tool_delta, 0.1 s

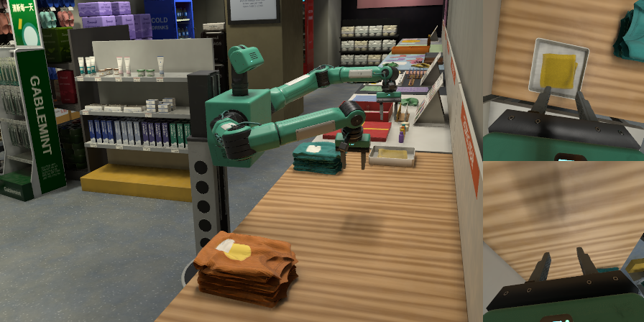R 363 536 1608, 12 93 33, -94 0 33, 53. L 677 531 2281, -5 97 -25, -94 4 33, 50. Base. Camera 727, -1 30 95, 100 5 0

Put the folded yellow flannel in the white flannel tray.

R496511483500500500540 L502520483499501500540 B500500500
